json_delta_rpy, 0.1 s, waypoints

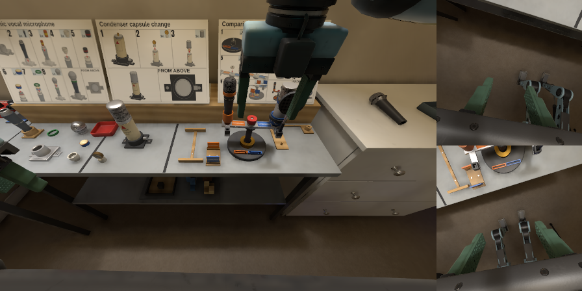R 438 -80 308, -1 0 -100, -4 -100 0, 81. L 333 375 211, 0 0 -100, 5 -100 0, 52. Base. Head 1 49. Camera 217 3 463, 66 1 -75, 2 -100 0

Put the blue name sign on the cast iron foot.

{"right": {"position": {"x": 1.6, "y": -1.4, "z": -0.3}, "rotation": {"roll": 0.3, "pitch": -0.4, "yaw": -0.4}}, "left": {"position": {"x": 1.3, "y": -1.6, "z": 0.4}, "rotation": {"roll": 0.4, "pitch": -0.1, "yaw": 0.3}}, "base": {"forward": -12.0, "left": 9.8, "turn_left": 0.0}, "head": {"pan": 0.1, "tilt": -0.1}}
